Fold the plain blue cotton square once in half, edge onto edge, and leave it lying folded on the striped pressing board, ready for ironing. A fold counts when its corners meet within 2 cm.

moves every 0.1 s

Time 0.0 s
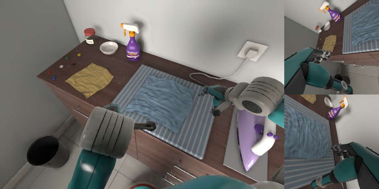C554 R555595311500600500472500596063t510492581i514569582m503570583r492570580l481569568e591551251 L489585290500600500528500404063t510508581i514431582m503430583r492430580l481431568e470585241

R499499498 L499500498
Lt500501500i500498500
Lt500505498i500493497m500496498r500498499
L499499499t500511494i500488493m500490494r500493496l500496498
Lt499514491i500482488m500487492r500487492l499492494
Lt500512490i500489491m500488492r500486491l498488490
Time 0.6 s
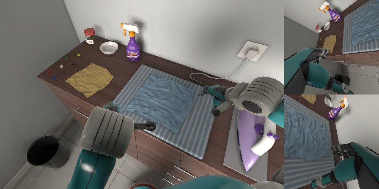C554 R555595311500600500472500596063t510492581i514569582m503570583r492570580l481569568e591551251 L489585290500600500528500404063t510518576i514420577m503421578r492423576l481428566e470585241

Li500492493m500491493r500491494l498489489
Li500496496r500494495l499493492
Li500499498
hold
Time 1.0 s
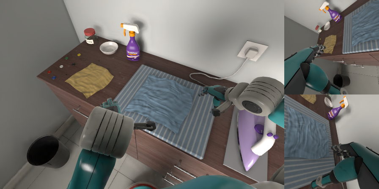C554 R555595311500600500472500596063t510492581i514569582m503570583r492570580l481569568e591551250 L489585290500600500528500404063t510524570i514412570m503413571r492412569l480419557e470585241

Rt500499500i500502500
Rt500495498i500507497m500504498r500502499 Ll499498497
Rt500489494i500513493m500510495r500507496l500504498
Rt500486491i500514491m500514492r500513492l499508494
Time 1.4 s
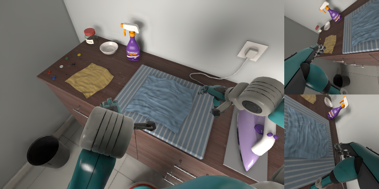C554 R555595311500600500472500596063t510485578i514577578m503576580r492574578l481570567e591551250 L489585290500600500528500404063t510525569i514413570m503412571r492412568l480418556e470585241

Rt500488491i500512491m500513491r500514491l498512489
Ri500508493m500509493r500509494l499510490
Ri500505494r500506495
Rt499499498m500502498
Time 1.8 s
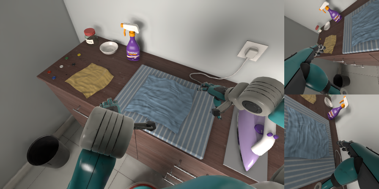C554 R555595311500600500472500596063t510476571i514586572m502588571r492587570l481580558e591551250 L489585290500600500528500404063t510525569i514413570m503412571r492412568l479418555e470585241

Rt500499499
Rt501500500i500499500m500498501r500499501 Lt500500501i500501501m500501501r500501501l500500501
R498498499500502500500t501505506i500489509m500488509r500488509l501489509 L500499502500503500500t500495506i500511509m500512509r500512509l502510510
R497497499500505500500t500511508 L500499507501509500500t500489509e490497510
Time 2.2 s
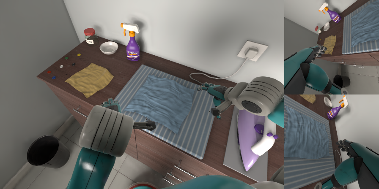C554 R554595311500600500474500596063t510478573i514582575m503582576r492582574l481574564e590551251 L489585291500600500525500403063t510522573i514418575m503418576r492418573l480422561e470585241

R495496500500507500500t500511507i500488508m500488508r500487508l501490508 L500499514501513500500i500513508m500512508r500513508l502510509e486495515
R493494500500508500500t500508504i500483506m500486505r500487505l500488506 L499498520500515500500t500492504i500516506m500513505r500513505l501510507
R492493500501509500500t500505502i500484504m500487503r500487503l500490504 L500498525500516500500i500514504m500512503r500513503l500512507e489491519
R492492500501510500500t500504502i500489502m500488501r500489501l500490503 L500498528501518500500t500495502m500511501r500511502l500510505e483487523
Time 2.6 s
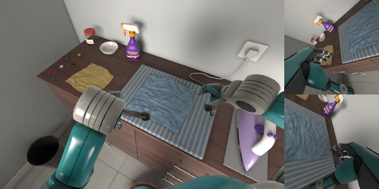C554 R552593312500600500486500599063t510489579i514563583m503565583r492565580l482560571e590552253 L489585300500600500503500400063t510512579i514436583m503434582r492434580l481436570e465583248

R491491501500511500500t500506502i500488500m500488500r500488500l500492501 L500497529501518500500t500494503i500512501m500513501r500513500l500510503e479483525
R489490501500511499500t500506503i500489500m500488500r500488500l500494500 L500497530501518499500t500494502i500512500m500513500r500512500l500510501e479480526
R488490501500511500500t500511502i500496500m500495500r500495500 L500498530501519500500t500491502m500510500r500507500l500506500e480478525
R488489501500510500500i500497500m500495500r500495500l500499500 L500498530501519500500t500490501r500505500l500503500e483476524
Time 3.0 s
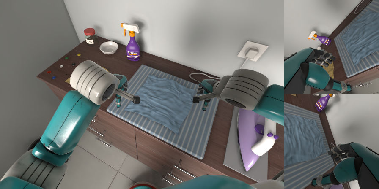C554 R548589313500600500501500600046t510498582i514553583m503554583r492554580l482552572e589552258 L490584313499600501476501403045t510503582i514448583m503448583r492447580l482447572e456575258

R489489500500510500500t500512500 L500497530500519500500t500486500e488474523
R490490500500510500500t500510500 L500497530500518500500t500488500e496475522
R491491500500510500500t500503500i500497500m500498500 L500497529501517500500t500497500i500503500m500502500
R491492500500510500500t501516498i500490498m500494499 L501497529501517499500t501485498i500510498m500505499
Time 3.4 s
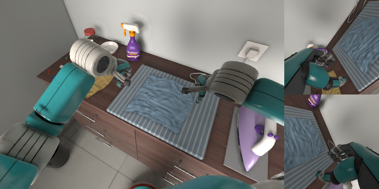C554 R544585313500600500516500599033t510508582i514550583m503551583r492551580l482553572e586555264 L490583327500600501452501412032t510492582i514451583m503450583r492449580l482447572e454565266

R492493499500509500500t500506500i500497500m500498500 L501497527500516499500t500493500i500503500m500501500
R493494499500508500500t501519496i500493499m500496499 L500498523500515500500t501482496i500506499m500503499
R495494499500506500500t499496500i500506501m500503500 L500499518501511500500t499505501i500494501m500497501
R496495499 L499499512501506500500e511480511
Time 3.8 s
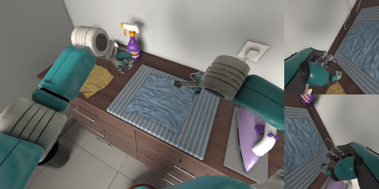C554 R542583314500600500526500597019t510518581i514547583m503548582r492551580l482553572e581560267 L491583336501600502437502422020t510482582i514453582m503451582r492449580l482447572e459556273

R497497499 L499499506e506484507
Lt500504500m500499500
hold
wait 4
R499499497 L499499496
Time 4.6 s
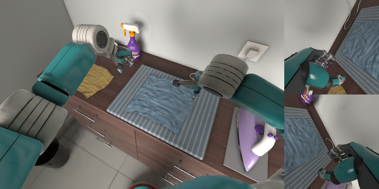C554 R541583314500600500526500597029t510512582i514551583m503551582r492551580l482553572e580561268 L491583338501600502436502423030t510489582i514450583m503449583r492449580l482447572e460553274

R499499496 L498498495
L498498495
hold
hold
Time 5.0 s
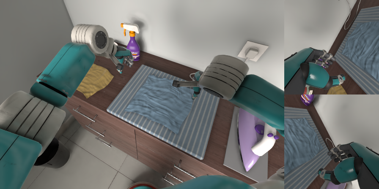C554 R541583313500600500526500597029t510512582i514551583m503551582r492551580l482553572e581561268 L490582337501600502436502423030t510489582i514450583m503449583r492449580l482447572e459553274

hold
Re502494504
R499499498e506482508
Re508475509
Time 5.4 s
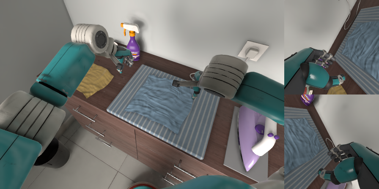C554 R541582313500600500526500597029t510512582i514551583m503551582r492551580l482553572e582557269 L490582337501600502436502423030t510489582i514450583m503449583r492449580l482447572e459553274

Re507475508
Re504478508
Re503480507
Re501484506
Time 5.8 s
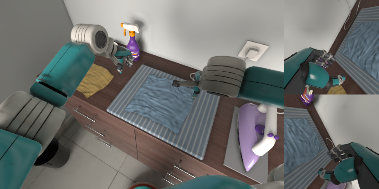C554 R541582313500600500526500597029t510512582i514551583m503551582r492551580l482553572e585547272 L490582337501600502436502423030t510489582i514450583m503449583r492449580l482447572e459553274

Re500487505
Re500490504
Re498490505
Re498490505
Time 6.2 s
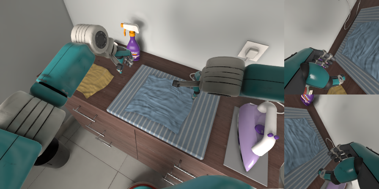C554 R541582313500600500526500597029t510512582i514551583m503551582r492551580l482553572e585542274 L490582337501600502436502423030t510489582i514450583m503449583r492449580l482447572e459553274

hold
hold
hold
R500500498 L500500497
R500503499e499504502 L500503497e504503501
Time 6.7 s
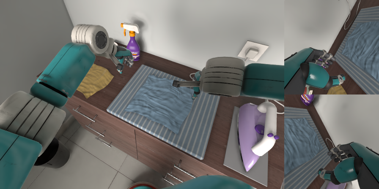C554 R541583313500600500526500597029t510512582i514551583m503551582r492551580l482553572e585540274 L490583337501600502436502423030t510489582i514450583m503449583r492449580l482447572e459553274

R499509499e499512502 L499509497e504510501
R499514498e499519502 L499514497e504516501
R499519498e499524501 L499519498e503520501
R499524498e499527501 L499523497e503523501
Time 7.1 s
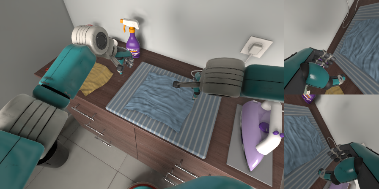C554 R541583313500600500526500597029t510512582i514551583m503551582r492551580l482553572e585540273 L490583337501600502436502423030t510489582i514450583m503449583r492449580l482447572e460553273

R499526498e498528501 L499526497e504524501
R500524499e499525501 L500524497e504522501
R500521499e499523502 L500521497e503520502
R499519498e499522502 L499518497e502519502
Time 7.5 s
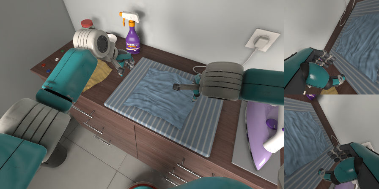C554 R541584312500600500526500597029t510512582i514551583m503551582r492551580l482553572e585542273 L491585336501600502436502423030t510489582i514450583m503449583r492449580l482447572e461555273

R499518498e499522502 L498518498e502519502
R499519498e499523502 L499519498e502520502
R500521498e499525502 L499521497e502522502
R500520499e499524502 L499520497e501521502
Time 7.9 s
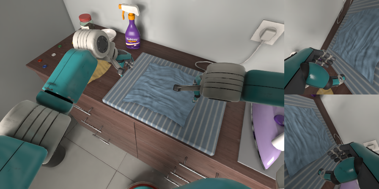C554 R542584312500600500526500597029t510512582i514551583m503551582r492551580l482553572e586542272 L491584336501600502436502423030t510489582i514450583m503449583r492449580l482447572e461555272

R499521499e499524502 L499521497e501521502
R499520498e499523502 L499520498e502520502
R499520498e499523502 L499520498e502521502
R500520498e499524502 L500520497e502521502
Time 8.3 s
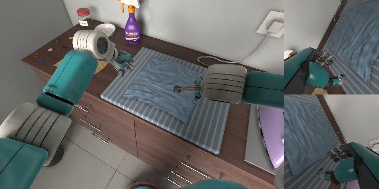C554 R542584311500600500526500597029t510512582i514551583m503551582r492551580l482553572e586542271 L491584335501600502436502423030t510489582i514450583m503449583r492449580l482447572e461556272

R500520498e499524502 L500520497e501521502
R500520498e499523502 L499519498e501521502
R499521499e499524502 L499520498e501522502
R499521499e499525502 L499521498e502522502
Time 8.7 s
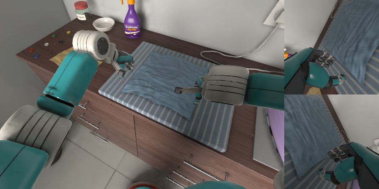C554 R542584310500600500526500597029t510512582i514551583m503551582r492551580l482553572e586543271 L491584334501600502436502423030t510489582i514450583m503449583r492449580l482447572e461557271

R499520498e499524502 L499520498e501522502
R500519498e499524502 L500518497e501522502
R500516499e499523502 L499515497e500521503
R500511499e499519502 L499511498e501516503
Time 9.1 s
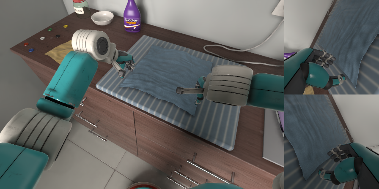C554 R542583309500600500526500597029t510512582i514551583m503551582r492551580l482553572e587544270 L492583333501600502436502423030t510489582i514450583m503449583r492449580l482447572e461559270

R499505498e499512501 L499505498
hold
hold
hold
R500500499
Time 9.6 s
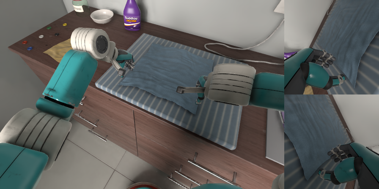C554 R542582309500600500526500597029t510512582i514551583m503551582r492551580l482553572e587544269 L492582332501600502436502423030t510489582i514450583m503449583r492449580l482447572e461559270

hold
R500501499 L500501498
R500507498 L501507500
R500513498 L501512501499500500500e502495503
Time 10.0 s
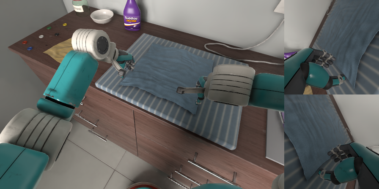C554 R543583309500600500526500597029t510512582i514551583m503551582r492551580l482553572e587544269 L492583333501600502436502423030t510489582i514450583m503449583r492449580l482447572e462559270

R500516499501501499500 L501516501e501494504
R500517499 L500517501499500501500e501494503
R500515498 L500514500e503496502
R500512498 L500511498e503498501
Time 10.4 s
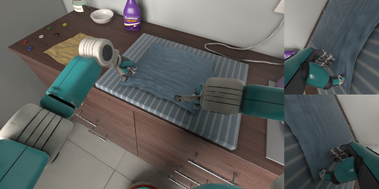C554 R543590309501600500527500596029t510512582i514551583m503551582r492551580l482553572e586547269 L492590334500600500436500423030t510489582i514449583m503449583r492449580l482447572e462557271

R499508498 L500508497e502498501
R499505499 L499506498
hold
hold
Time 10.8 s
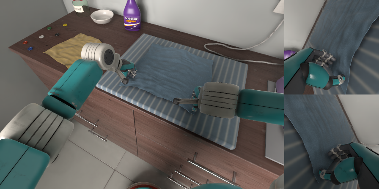C554 R543592309500600501527499596029t510512582i514551583m503551582r492551580l482553572e586549269 L493592334500600500436500423030t510489582i514449583m503449583r492449580l482447572e462557272

Rt501499501
Rm500500501
Rt501499501
Rt501505500i500495500m500496500r500495500l500495500 Lt500495500i500505500m500505500r500505500l500505500
Rm500495500
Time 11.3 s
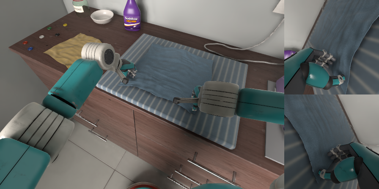C554 R543592309500600500527500596027t509512582i514549583m503549583r492549580l482550572e586549270 L493592335500600500436500423028t510489582i514451583m503451583r492451580l482450572e462557272

Rt500506500i500494500m500495500r500495500l500495500 Li500505500r500505500l500505500
Ri500494500m500495500r500495500l500495500 Lt500494500i500506500m500505500r500505500l500505500
R500502499t501506500i500494500m500495500r500495500l500495500 Li500506500m500505500r500505500l500505500
Rt501507500i500493500m500495500r500495500l500495500 Lt500494500i500507500m500505500r500505500l500505500
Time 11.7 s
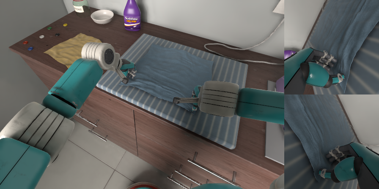C554 R543592309500600500527500596021t509512583i514544583m503543583r492542580l482544572e586549270 L493592335500600500436500423021t510486583i514454584m503457583r492458580l481456572e463557272

Rt501508499i500493499m500495500r500495500l500495500 Lt500493499i500508499m500505500r500505500l500505500
Rt501504499i500491499m500495500r500495500l500495500 Lt500493500i500504499m500505500r500505500l500505500
Ri500496499m500495500r500495500l500495500 Lm500505500r500505500l500506500
Rm500495500r500495500l500495500 Lt500495500m500505500r500505500l501506500
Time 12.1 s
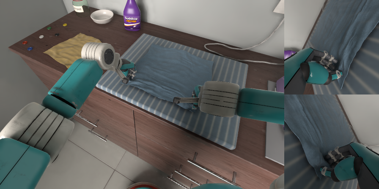C554 R543592309500600501527499596013t510517582i514542584m502537583r492536580l481538572e586549269 L493592335500600500436500423011t510480583i514456583m503463583r492464580l481463572e462557272

Rm500494500r500495500l500495500 Lt500493500m500505500r500505500l501506500
Rm500494500r500494500l501495500 Lt500493500m500506500r500505500l501506500
Rt500502500i500497499m500498499r500496500 Lt500492499m500501499r500506500
Rt501511498i499493498m500498499 Lt500489498
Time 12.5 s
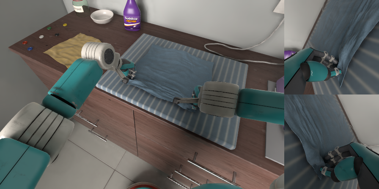C554 R543592309500600501527499596009t510517582i514539583m502533582r492531581l482532572e586549269 L493592335500600500436500423006t510476583i514458583m503464583r491470581l482469572e462557272

Rt502520493i499489496m501496497
Rt503524490i499488495m501495497 Lt501490496i500503499m500504499r500497500l500497500
Ri500491496m501494497r500499500l500499500 Lt502483492i499508497m500506498
Rt502517492m500495498 Lt503477487i499512496m501508497r500496500
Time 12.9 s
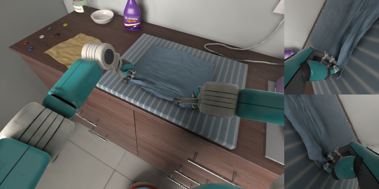C554 R543592309500600500527499596000t511525580i514534581m504532581r492530581l482532572e586549269 L493592335500600500436500423000t510470582i514461582m502465582r491469581l482467572e462557272

hold
Rt502517492i498491496m499494498r500499500l500499500
Rt502518492
hold
Ri497491496
Rt502519491i497490496m499494497
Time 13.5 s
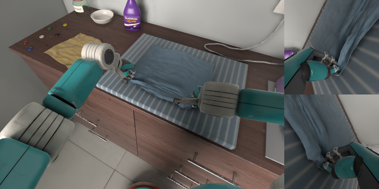C554 R543592309501600501527499596000t511525581i516533582m504531582r492529581l482530572e586549269 L493592335500600500436500423000t511470582i514461582m504465583r492467580l482466572e462557272

R499498498498500500500t501516493i497492497m499494498 L499497496t502482490i500507497m499507497
R499493497496500500500t501514494m499495498 L499491493t501485492i500506497m499506497e490499500
R498486496494500500500t501513495i499493497 L498483490t501487494i500505498m500506498e484498499
R498479494493500500500t501512496 L496476485m501504498
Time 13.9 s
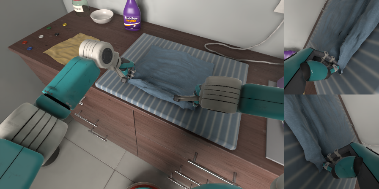C554 R542589308500600495527505596000t510526581i513533582m504531583r492529581l482530572e586547269 L492589332500600500436500423000t511469581i514460582m502466583r492467580l482466572e458557271

R497474491491500500500t501511496 L496472481t500489495i499505499
R497472489490500500500t501510496i499494497m500495498 L496471478t500490496
R497472488489500500500 L496473476t500491496i499504499m500504498
R496472488489500500500t500509497i499494498 L495474475
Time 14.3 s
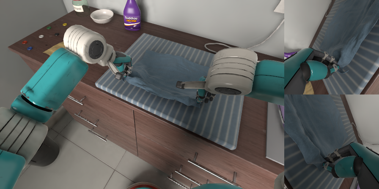C554 R542578304500598481527518595000t511526581i513533582m505531583r492529581l482530572e585545272 L491577325500600500436500423000t512469581i514460582m503465583r492467580l482466572e451557269

R495474487490500500500 L495476474
R495477486491500500500m498496498e495495510 L495478474
R496481487492500499500e495493510 L496482477
R497485489494500499500e496494508 L497487481t500492496
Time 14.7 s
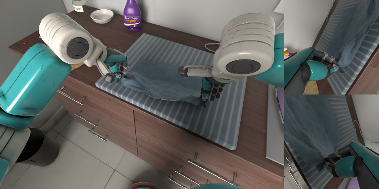C554 R540569299501595469527530591000t510525582i513533583m503530583r492529581l482530572e583543276 L489569315500600500436500423000t512468581i514460582m503465583r492467580l482466572e445557266

R498491493i500493497m501495497 L498492487
Rt501510496m501496498
hold
hold
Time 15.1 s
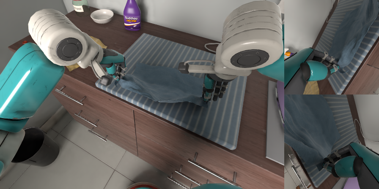C554 R540567298501594466527532591000t511525582i513533583m503530583r492529581l482530572e583542276 L489567312500600500436500423000t512469581i514460582m503465583r492467580l482466572e444557266

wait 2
R499499498 L499499499
R498499498 L499500500
hold
R499500499
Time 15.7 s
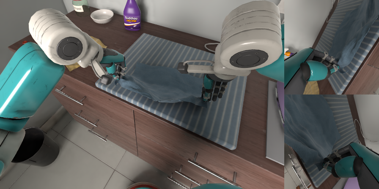C554 R539567297501594466527532591000t511525582i513533583m503530583r492529581l482530572e583542277 L489567312500600500436500423000t512469581i514460582m503465583r492467580l482466572e444556266

hold
L500499498
R500500500 L501500500500498500500
R503503505503503500500 L504503506500494500500
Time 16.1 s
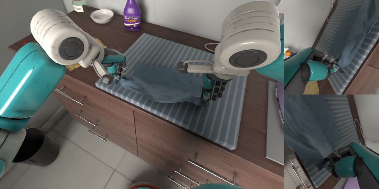C554 R540567298501594466527532591000t511525582i513533583m503530583r492529581l482530572e583542277 L489567313500600500438500422000t512469581i514460582m503465583r492467580l482466572e444556266

R507507512507505499500e505496495 L508507513500490500500
R510512519509506499500 L511511520500487500500
R511516523509507499500 L513515525500485500500
R511519525510508499500 L513519527500484500500
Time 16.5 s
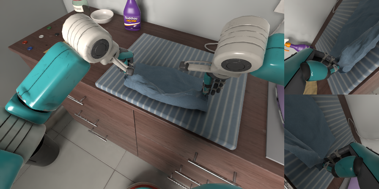C554 R544573307499598478536521591000t511525582i513533583m503530583r492529581l482530572e585541274 L494572322500600499454499411000t512469581i514460582m503465583r492467580l482466572e451556269

R511522525510508498500 L512521527501484500500
R510524523510508498500 L511524525501484500500
R508526520510508499500 L510526522501485499500e525492508
R506525516510507499500 L508526518500486500500e522489506
